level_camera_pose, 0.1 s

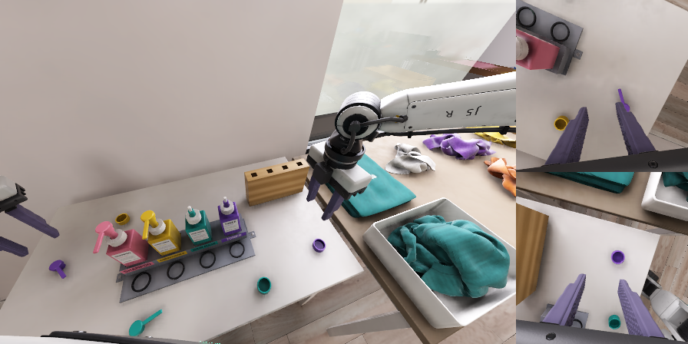R 164 392 265, 0 100 0, 42 0 -91, 54. L -532 410 177, 1 100 0, -64 1 -77, 46. Base. Camera 588, 0 71 71, 100 0 0
R541598316500600500542500409054 L367602294501600500436501423046 B500500500

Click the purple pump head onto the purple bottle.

L357612293500600500442500419046
